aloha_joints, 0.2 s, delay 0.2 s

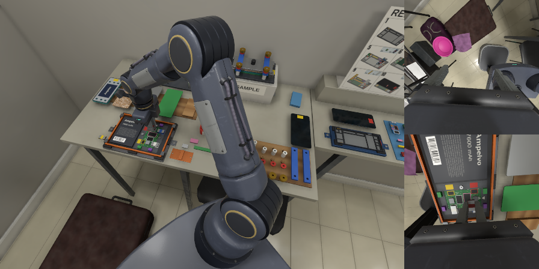R joints -16 44 -12 89 -15 51 -24, 520 -158 56, 0 0 -100, 64 -77 0, 15. L joints 24 -13 5 87 -18 98 -23, 276 406 365, 0 0 -100, 0 -100 0, 110. Torso joints 532. Base. Head -36 56. Camera 30 -41 675, 46 -33 -83, -59 -81 0
[0.424, -0.229, 0.088, 1.526, -0.313, 1.717, -0.403, 1.00, -0.272, 0.760, -0.212, 1.553, -0.256, 0.898, -0.418, 0.14, 0.532, 0.000, 0.000, 0.000, -0.631, 0.970]

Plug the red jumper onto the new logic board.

[0.424, -0.230, 0.087, 1.526, -0.312, 1.718, -0.404, 1.00, -0.258, 0.866, -0.199, 1.430, -0.245, 0.909, -0.418, 0.00, 0.532, 0.000, 0.000, 0.000, -0.631, 0.970]
